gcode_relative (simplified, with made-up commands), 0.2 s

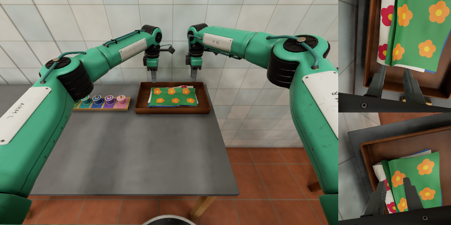R 788 -124 110, 1 -1 -100, -100 0 -1, 30. L 785 80 105, 0 1 -100, -100 -1 0, 30. Base. Head 0 46. Camera 137 0 516, 70 0 -72, 0 -100 0

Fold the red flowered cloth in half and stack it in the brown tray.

T1 G91 G1 X0.6 Y0.1 Z0.1
T2 G91 G1 X0.3 Y0.1 Z0.5
